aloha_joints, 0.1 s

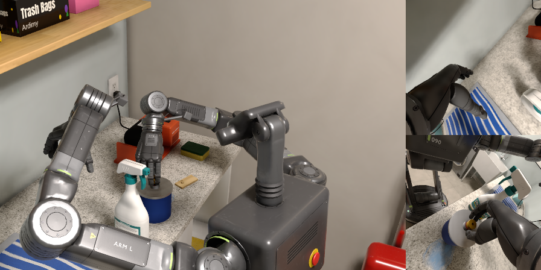R joints 99 26 -71 81 124 -96 -65, 452 -58 1015, 0 0 -100, -62 79 1, 30, tips 14 24 125, 24 69 125, 6 69 126, -9 39 62, -21 39 57. L joints 131 44 -85 98 89 -94 54, 497 191 1169, 0 0 -100, -100 0 0, 96, tips 15 12 123, 21 -106 124, 4 -106 125, -13 -107 122, -28 -104 102. Torso joints 216. Base. Camera -387 833 1831, 53 -70 -48, -78 -62 5
[2.293, 0.774, -1.479, 1.717, 1.551, -1.639, 0.942, 1.00, 0.015, 0.012, 0.123, 0.021, -0.106, 0.124, 0.004, -0.106, 0.125, -0.013, -0.107, 0.122, -0.028, -0.104, 0.102, 1.726, 0.460, -1.240, 1.411, 2.172, -1.681, -1.136, 0.31, 0.014, 0.024, 0.125, 0.024, 0.069, 0.125, 0.006, 0.069, 0.126, -0.009, 0.039, 0.062, -0.021, 0.039, 0.057, 0.216, 0.000, 0.000, 0.000]

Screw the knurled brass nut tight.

[2.296, 0.773, -1.477, 1.717, 1.552, -1.641, 0.942, 1.00, 0.015, 0.012, 0.123, 0.021, -0.106, 0.124, 0.004, -0.106, 0.125, -0.013, -0.107, 0.122, -0.028, -0.104, 0.102, 1.743, 0.360, -1.255, 1.291, 2.201, -1.863, -1.403, 0.32, 0.015, 0.024, 0.125, 0.023, 0.070, 0.125, 0.006, 0.069, 0.126, -0.009, 0.039, 0.064, -0.021, 0.039, 0.059, 0.215, 0.000, 0.000, 0.000]
